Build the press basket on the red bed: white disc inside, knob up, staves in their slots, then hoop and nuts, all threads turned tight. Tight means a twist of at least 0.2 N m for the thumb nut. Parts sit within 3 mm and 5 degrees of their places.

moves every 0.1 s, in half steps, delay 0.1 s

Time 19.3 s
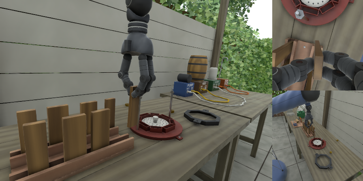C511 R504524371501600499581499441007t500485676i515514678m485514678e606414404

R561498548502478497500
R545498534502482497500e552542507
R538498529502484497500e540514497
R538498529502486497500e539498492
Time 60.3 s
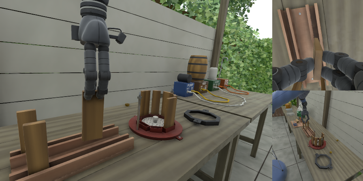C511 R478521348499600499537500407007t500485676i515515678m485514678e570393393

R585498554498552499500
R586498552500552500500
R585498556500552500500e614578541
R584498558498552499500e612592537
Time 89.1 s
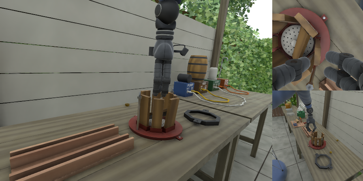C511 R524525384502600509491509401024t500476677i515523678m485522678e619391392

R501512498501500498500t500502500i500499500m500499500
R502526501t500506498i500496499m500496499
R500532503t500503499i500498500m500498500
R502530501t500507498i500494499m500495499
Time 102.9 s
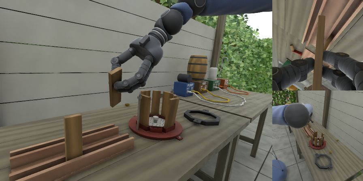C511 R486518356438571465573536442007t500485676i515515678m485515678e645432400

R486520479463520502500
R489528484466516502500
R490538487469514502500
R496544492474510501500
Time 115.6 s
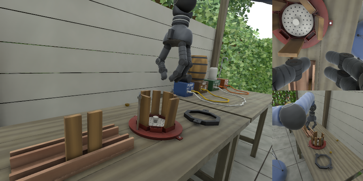C511 R533512386490599491564500423024t500476676i515523678m485523678e649427397

R542520524514500481500e490438487
R533534520512500487500e488444486
R518542509508500493500e490452487
R509542502e487460488
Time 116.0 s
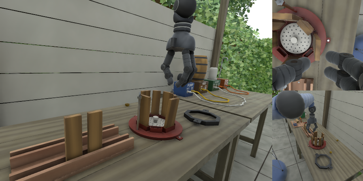C511 R540520390501600500564499423024t500476676i515523678m485523678e646415395

R504534498e490464487
R502520497e494476491
hold
hold
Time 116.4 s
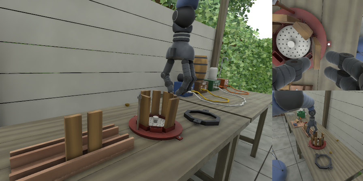C511 R540525390501600500564499423024t500476676i515523678m485523678e644410393

hold
R500516497e490488497
R500534497e481476496
R500540497e483494502
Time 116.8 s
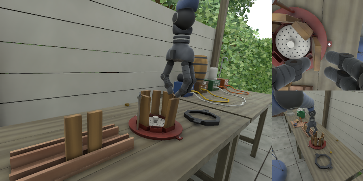C511 R540529391501600500564499423024t500476676i515523678m485523678e642407393

R500536497500500500500t500503500i500497500m500497500
R498524499t500506498i500495498m500495498
R498508503t500502500i500498500m500497500
R495498504t500506498i500495498m500495498
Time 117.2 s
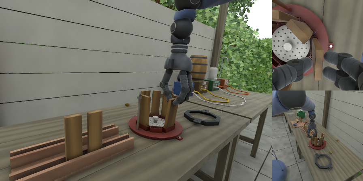C511 R540535391501600500564499423017t500480675i515519677m485519677e640410395

R495496504t500498501i500501501m500501501
R495496504t500498501i500501501m500501501
R495496504m500502501
R496486502
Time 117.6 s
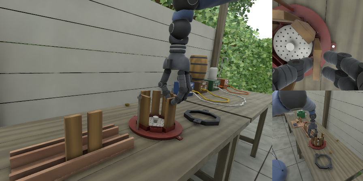C511 R538535393501600500564499423018t500479676i515520678m485519678e639411396

R498474499
R498460496
R494452491t500497500i500503500m500503500e498460483
R472460474e472470497
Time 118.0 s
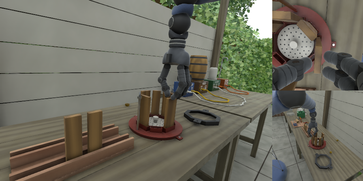C511 R537528392501600500564499423020t500478676i515520678m485520678e639405393

R445472456e451502518
R439486454e449534532
R447494460e450538530
R453496462e452518521
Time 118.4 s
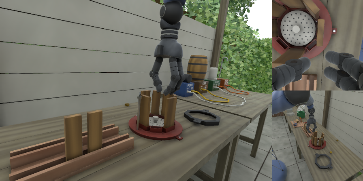C511 R525524384501600500564499423024t500476676i515523678m485522678e628408398

R454494461e447488508
R453494460e436450489
R450496457e428426476
R445496456e428440479
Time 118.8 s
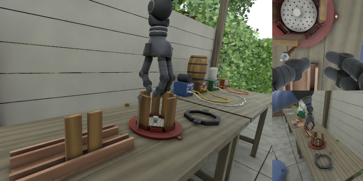C511 R514524375502600501564499423024t500476676i515523678m485522678e611396396

R439498452
R431498446
R423498442
R420496440
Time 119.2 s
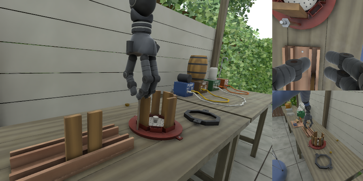C511 R499524364502600501564499423024t500476676i515523678m485522678e590387391

R420496437
R420496437
R429496444e421502486
R438496453e434510491
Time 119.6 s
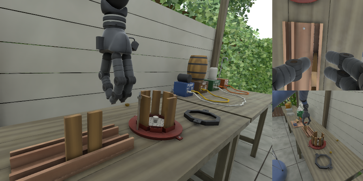C511 R481525350502600501564500423024t500476676i515523678m485522678e568382385

R454502465499500502500e449508492
R469504474
R484502485
hold
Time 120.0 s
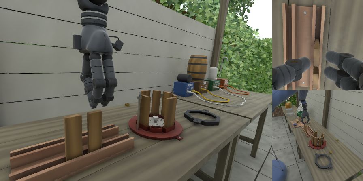C511 R473526345502600501564499423024t500476676i515523678m485522678e558382382

hold
hold
hold
R501512498t500501500i500499500m500499500
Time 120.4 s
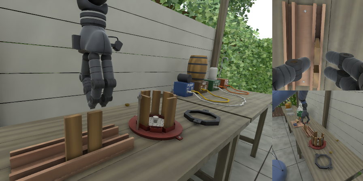C511 R473526345501600500564499423024t500476676i515523678m485522678e558382382

R502528501503498500500t500505499i500495499m500496499
R502534501t500502499i500497499m500498499
R501530498500500500500t500507498i500494498m500494498
R502526497t500503501i500496501m500496501
